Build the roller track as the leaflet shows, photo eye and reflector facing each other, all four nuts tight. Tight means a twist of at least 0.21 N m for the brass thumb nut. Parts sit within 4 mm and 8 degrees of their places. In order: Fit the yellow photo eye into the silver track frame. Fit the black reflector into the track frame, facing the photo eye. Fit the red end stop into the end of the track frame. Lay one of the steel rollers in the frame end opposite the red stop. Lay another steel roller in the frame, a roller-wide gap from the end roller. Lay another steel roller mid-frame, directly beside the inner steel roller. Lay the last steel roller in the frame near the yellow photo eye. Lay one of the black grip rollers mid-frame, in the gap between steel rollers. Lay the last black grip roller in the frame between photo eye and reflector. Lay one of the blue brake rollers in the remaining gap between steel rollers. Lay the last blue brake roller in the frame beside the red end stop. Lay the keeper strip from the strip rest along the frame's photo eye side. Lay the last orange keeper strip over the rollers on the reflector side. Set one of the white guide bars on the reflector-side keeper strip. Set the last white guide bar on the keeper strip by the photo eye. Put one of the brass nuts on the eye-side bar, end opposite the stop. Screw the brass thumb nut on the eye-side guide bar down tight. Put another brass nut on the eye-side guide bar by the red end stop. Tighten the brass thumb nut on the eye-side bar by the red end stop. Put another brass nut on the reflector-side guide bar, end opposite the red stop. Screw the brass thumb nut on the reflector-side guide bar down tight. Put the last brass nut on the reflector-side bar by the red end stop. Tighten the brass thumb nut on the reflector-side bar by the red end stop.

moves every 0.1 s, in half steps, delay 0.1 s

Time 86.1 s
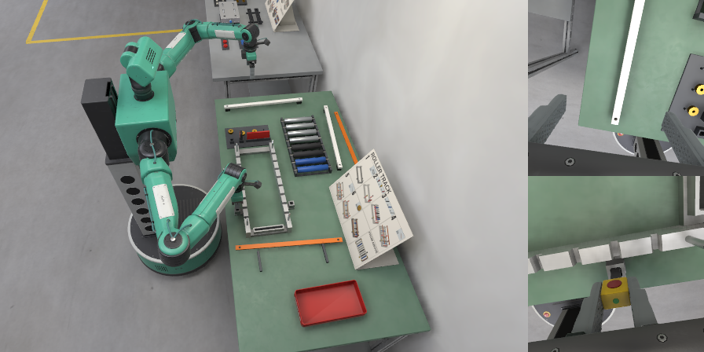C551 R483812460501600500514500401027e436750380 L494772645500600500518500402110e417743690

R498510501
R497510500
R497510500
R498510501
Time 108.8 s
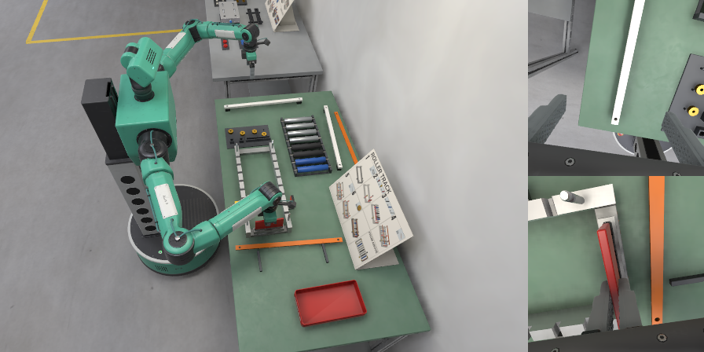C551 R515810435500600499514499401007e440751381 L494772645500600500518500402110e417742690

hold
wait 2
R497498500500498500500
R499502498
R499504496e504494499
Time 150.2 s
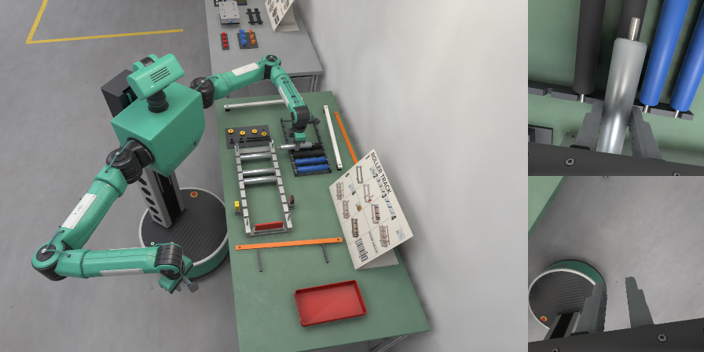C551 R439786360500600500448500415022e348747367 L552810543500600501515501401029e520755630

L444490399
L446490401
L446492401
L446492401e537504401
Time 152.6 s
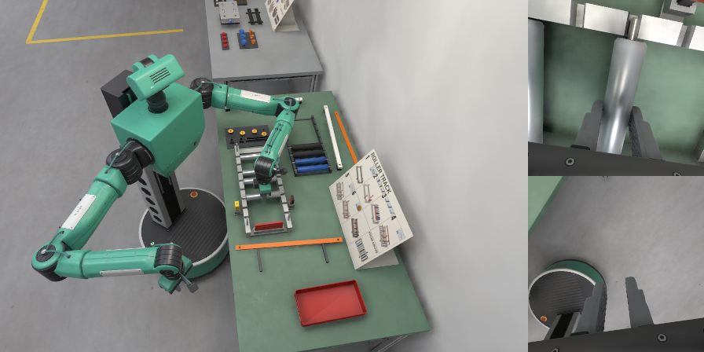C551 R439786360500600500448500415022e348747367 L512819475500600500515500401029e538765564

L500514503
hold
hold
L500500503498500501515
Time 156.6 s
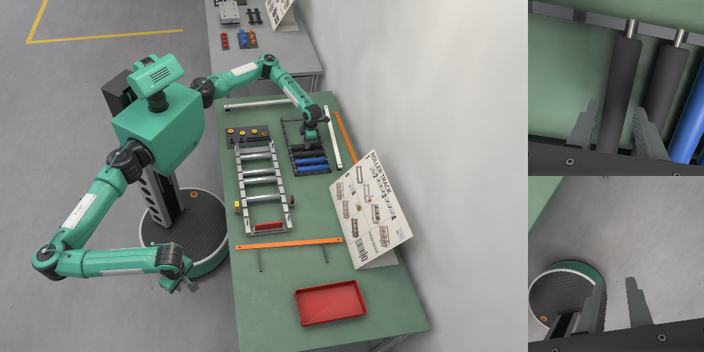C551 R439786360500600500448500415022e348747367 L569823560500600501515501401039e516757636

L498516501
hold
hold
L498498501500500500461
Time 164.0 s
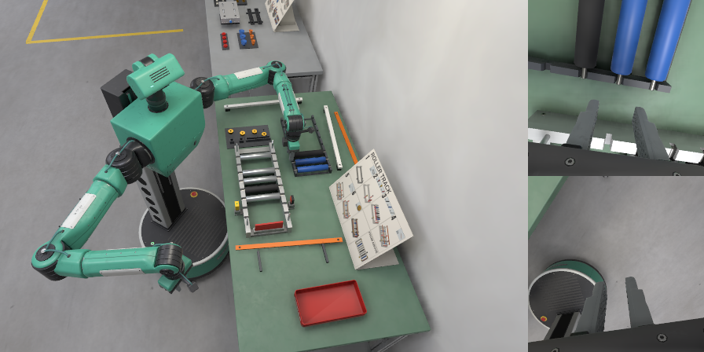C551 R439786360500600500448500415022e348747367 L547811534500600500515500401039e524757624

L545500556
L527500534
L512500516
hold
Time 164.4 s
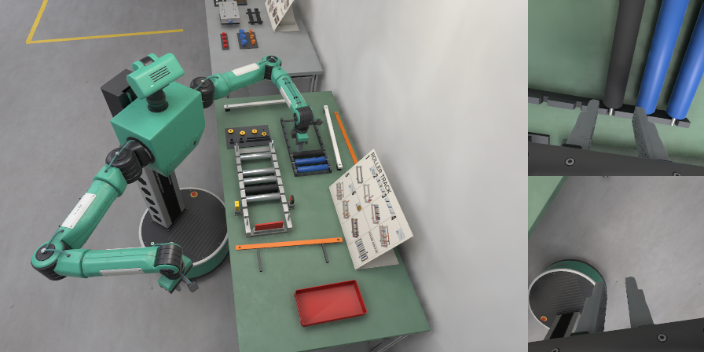C551 R439786360500600500448500415022e348746367 L557812546500600500515500401039e520755631

hold
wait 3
L497498500
hold
hold
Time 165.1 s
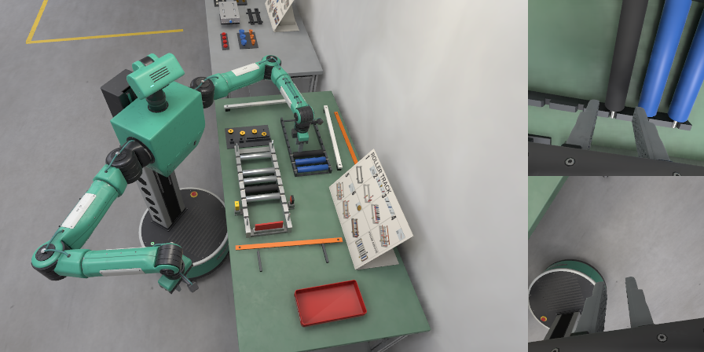C551 R439786360500600500448500415022e348746367 L557812546500600500515500401039e520755631

hold
L518506504
L540514508
L560528508
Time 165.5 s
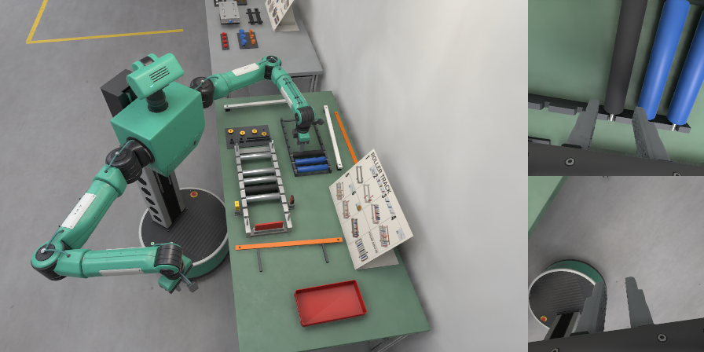C551 R439786360500600500448500415022e348746367 L561813547500600500515500401039e520756630

L565538507
L546546506
L521548505
L502542503
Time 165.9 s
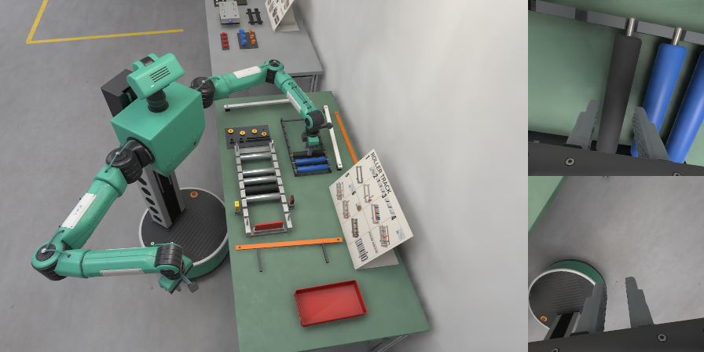C551 R439786360500600500448500415022e348746367 L570821548500600500515500401039e522758627

L500530503
L498514501
L498504501
hold
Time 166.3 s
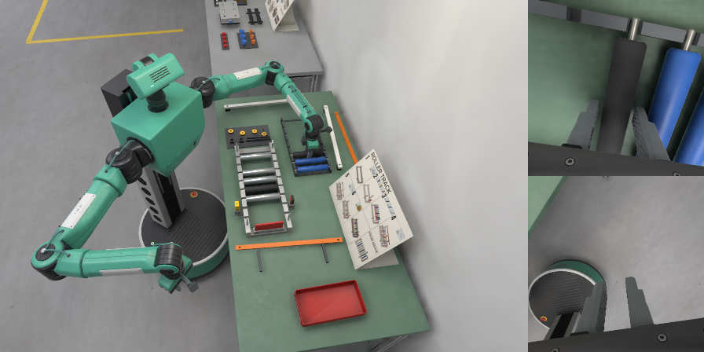C551 R439786360500600500448500415022e348746367 L571827548500600500515500401039e522760626

L498498501500500500461
hold
hold
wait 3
L498476501
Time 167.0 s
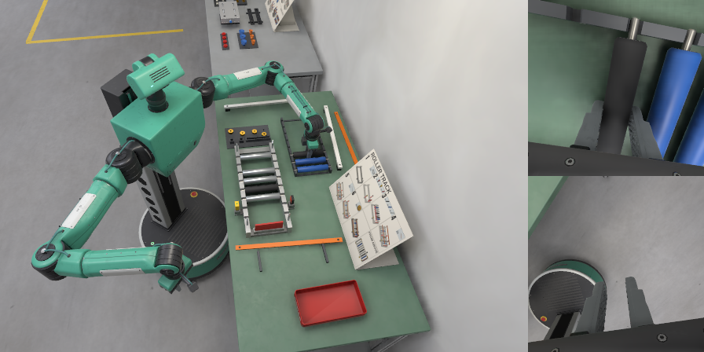C551 R439786360500600500448500415022e348746367 L571827548500600500515500401029e522760626

L496454498e503480500
L488430484
L475422466
L458436439
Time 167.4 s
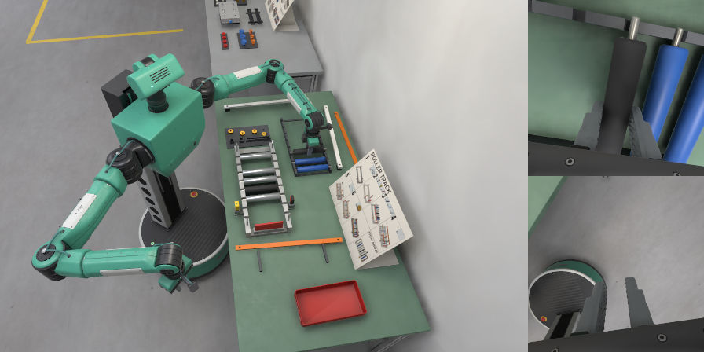C551 R439786360500600500448500415022e348747367 L570819547500600500515500401029e523757627

L450460420
L443478411
L441482409
L440484407e533498429
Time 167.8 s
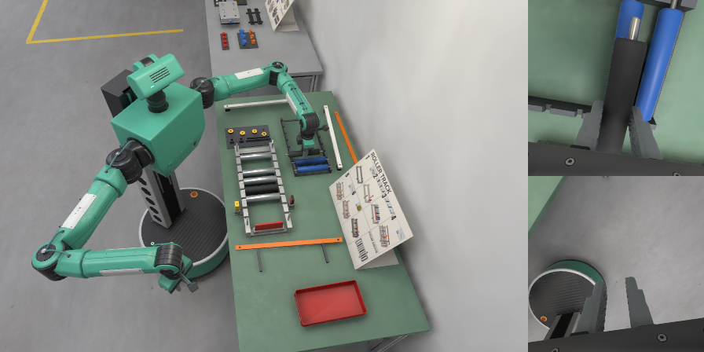C551 R439786360500600500448500415022e348747367 L561810531500600500515500401029e528756618

L440484407e532494425
L441484409
L440486410
L441482409
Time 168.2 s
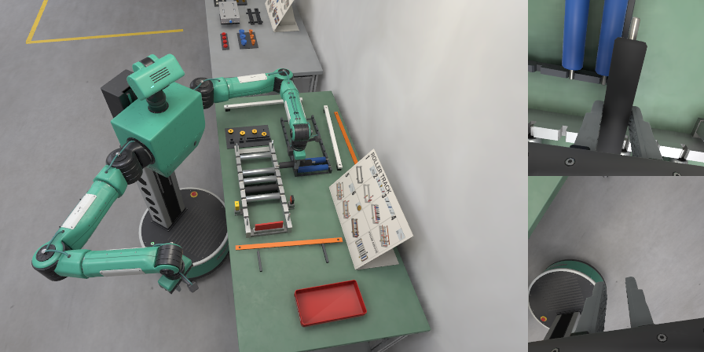C551 R439786360500600500448500415022e348747367 L547807509500600500515500401029e536756599

L440484410
L441484412
L441484412e511494403
L441484409e507488401
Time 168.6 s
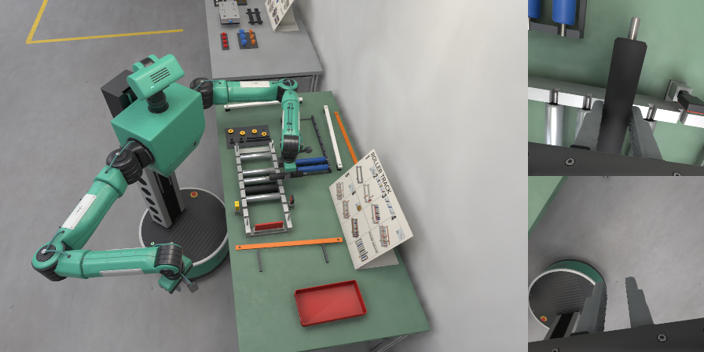C551 R439786360500600500448500415022e348747367 L537804492500600501515501401029e539756585

L441484409
L441490412
L446494416
L461514442
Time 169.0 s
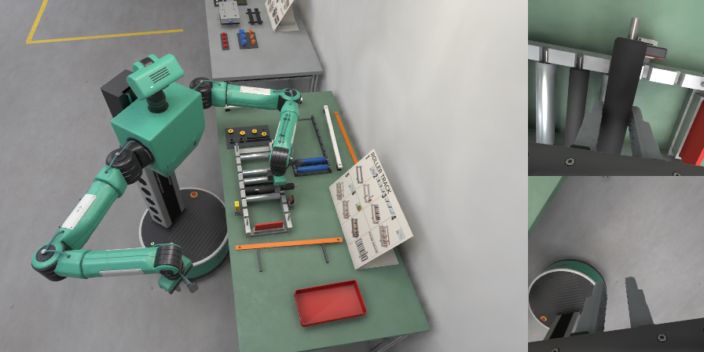C551 R439786360500600500448500415022e348747367 L523802470500600501515501401029e539755559

L479530471
L494526495
L498508501
hold
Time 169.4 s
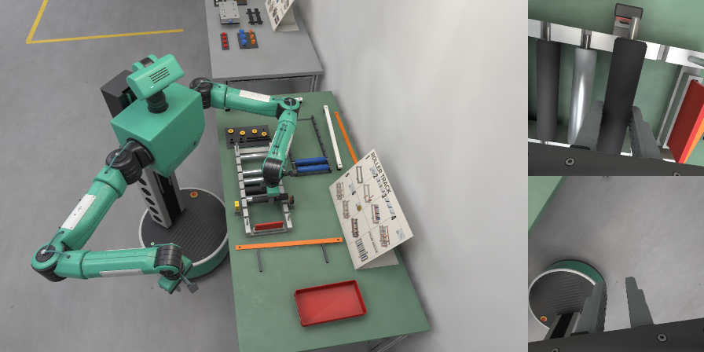C551 R439786360500600500448500415022e348747367 L520807464500600500515500401029e538758555

hold
hold
hold
L501498504
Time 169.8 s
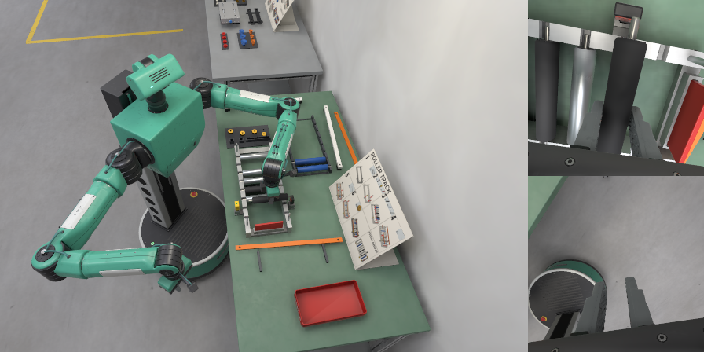C551 R439786360500600500448500415022e348747367 L520807464500600500515500401029e538758554

L500496507
L499496506
hold
hold
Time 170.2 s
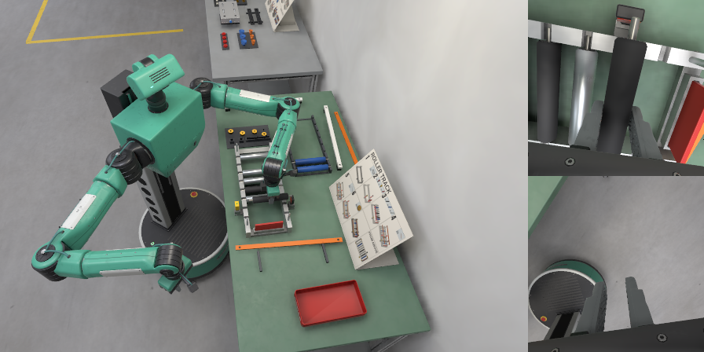C551 R439786360500600500448500415022e348747367 L520807464500600500515500401029e538758555

L486514501
L473532497
L470546497
L477548499e496522495
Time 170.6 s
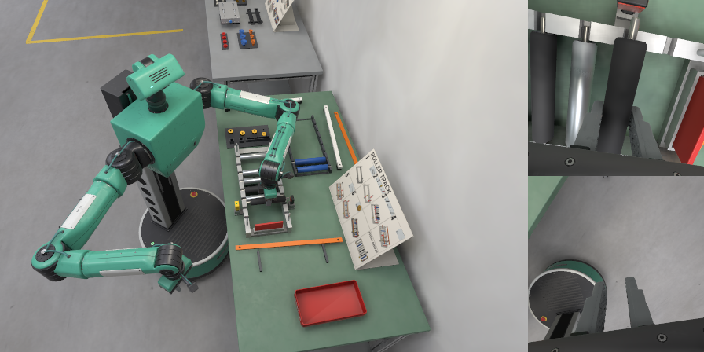C551 R439786360500600500448500415022e348747367 L516813463500600500515500401029e537761553

L487542502
L495530504
L500524503
L500520503
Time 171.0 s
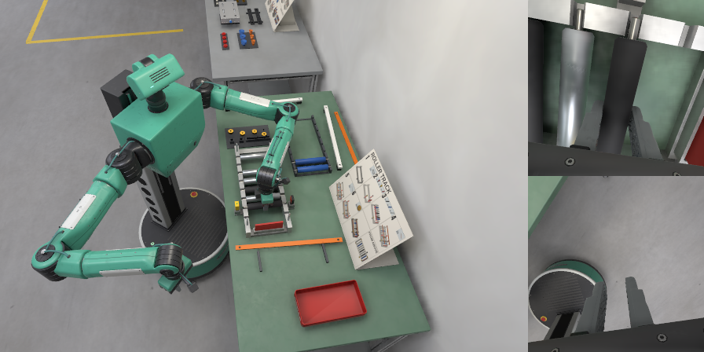C551 R439786360500600500448500415022e348747367 L514821463500600500515500401029e537765553

L500512503
hold
hold
L500498503499500498514
L498498501499500498510
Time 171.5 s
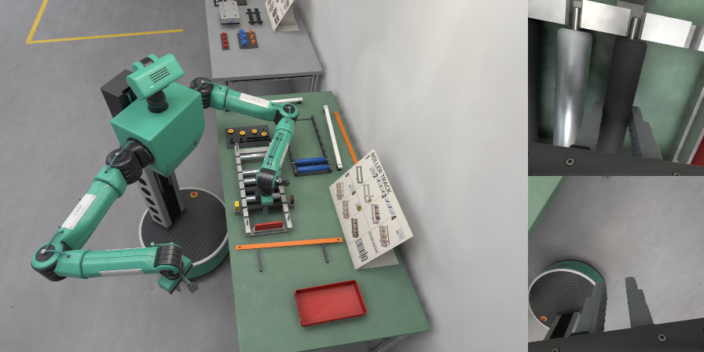C551 R439786360500600500448500415022e348747367 L514822463500600500515500401029e537766553

hold
L500500503
L500488503
L500470503
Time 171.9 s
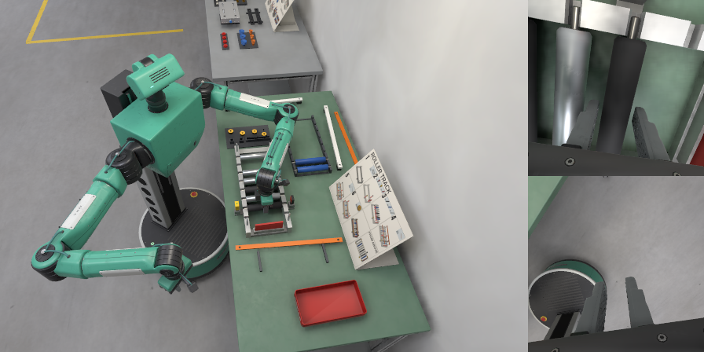C551 R439786360500600500448500415022e348747367 L514822463500600500515500401039e537766553

L505450511
L516440528501500502500
L530450552
L546474578e511482576
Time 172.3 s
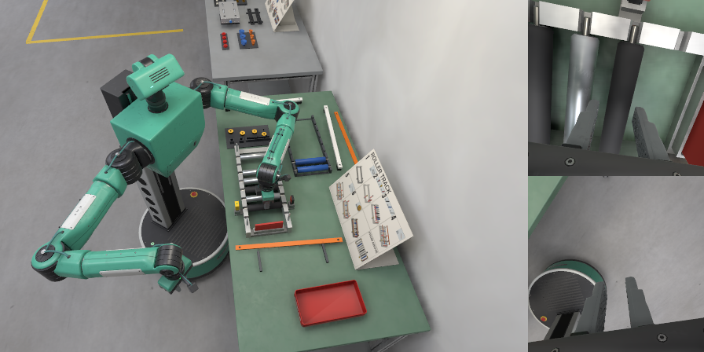C551 R439786360500600500448500415022e348747367 L516812467500600500515500401039e538761559

L559494595e508488600
L563500600
L562502599
L560500597
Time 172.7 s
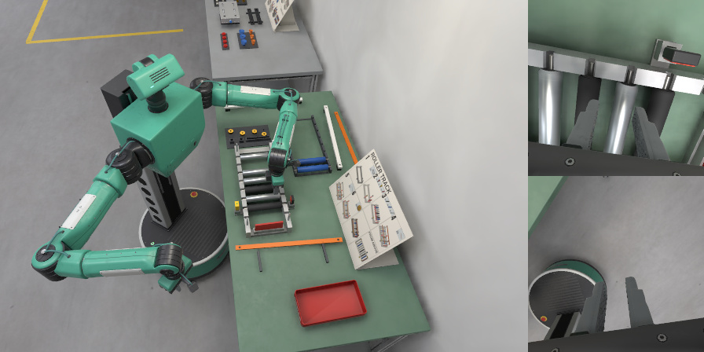C551 R439786360500600500448500415022e348747367 L528811486500600500515500401039e539759580

L562500599
L562500599e482488595
L562502599
L562500596
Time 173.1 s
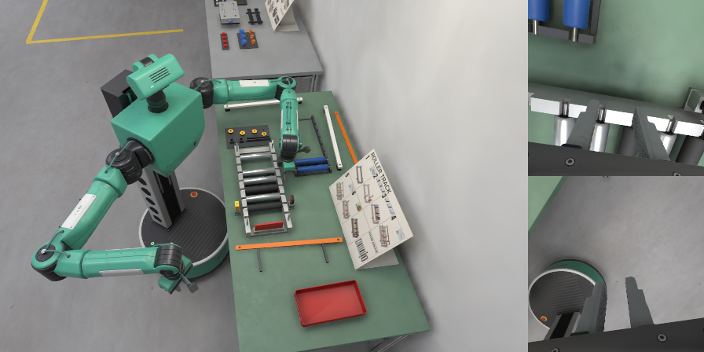C551 R439786360500600500448500415022e348747367 L539811503500600500515500401039e536758596

L562500599
L562500599
L555500589
L542500568
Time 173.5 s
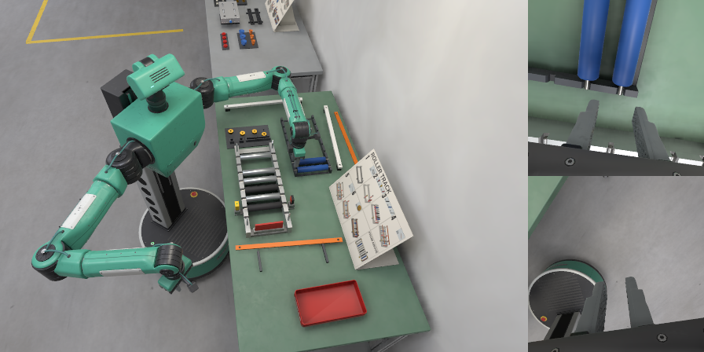C551 R439786360500600500448500415022e348747367 L552811524500600500515500401039e530757614

L527500544
hold
hold
L500498500
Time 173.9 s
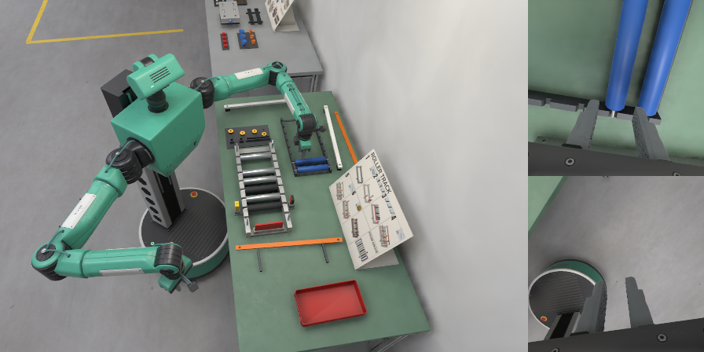C551 R439786360500600500448500415022e348747367 L559812534499600500515500401039e526757621

hold
L510502503e502494499
L528510504
L549520506
